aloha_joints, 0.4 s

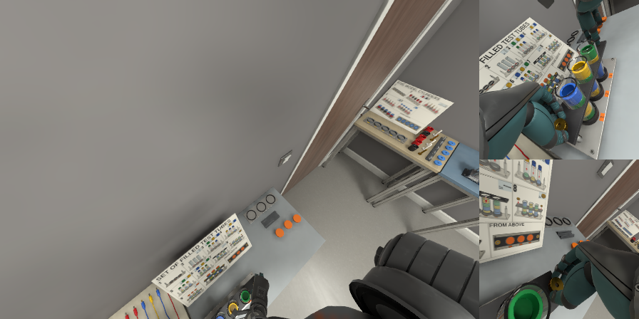R joints -35 -1 -43 84 -63 -77 122, 114 -64 109, 0 0 -100, 54 -84 0, 18, tips 14 30 124, 25 64 126, 6 62 125, -10 42 56. L joints 7 57 -100 102 -59 -36 101, 106 204 109, 0 0 -100, -76 65 0, 19, tips 15 -31 124, 24 -64 125, 6 -66 125, -10 -43 56. Torso joints 704. Base. Camera 217 -43 1057, 45 -34 -83, -60 -80 0
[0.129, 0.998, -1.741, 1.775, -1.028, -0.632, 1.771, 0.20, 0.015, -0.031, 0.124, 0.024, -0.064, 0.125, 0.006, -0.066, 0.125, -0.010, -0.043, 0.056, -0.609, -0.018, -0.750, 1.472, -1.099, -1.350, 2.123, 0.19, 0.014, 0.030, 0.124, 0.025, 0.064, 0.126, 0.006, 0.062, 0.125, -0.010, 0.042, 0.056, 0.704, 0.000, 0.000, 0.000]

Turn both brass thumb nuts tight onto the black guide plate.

[0.056, 0.966, -1.685, 1.777, -0.974, -0.775, 1.856, 0.22, 0.015, -0.029, 0.124, 0.024, -0.066, 0.125, 0.006, -0.068, 0.125, -0.010, -0.043, 0.055, -0.605, 0.073, -0.806, 1.514, -1.105, -1.266, 2.012, 0.21, 0.014, 0.028, 0.124, 0.025, 0.066, 0.126, 0.007, 0.065, 0.125, -0.010, 0.041, 0.057, 0.704, 0.000, 0.000, 0.000]
